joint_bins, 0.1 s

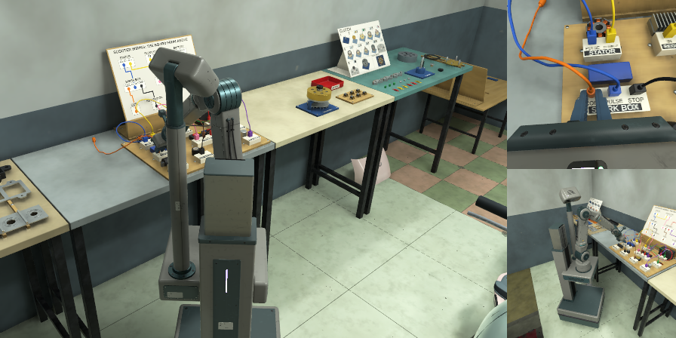R joints -56 2 -19 129 20 10 -24, 438 299 901, 48 42 -77, 67 -74 1, 12. Torso joints 345. Base. Camera -1247 -33 1808, 86 -2 -50, 0 -100 4

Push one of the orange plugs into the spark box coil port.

128 128 128 128 127 128 129 0 128 128 128 128
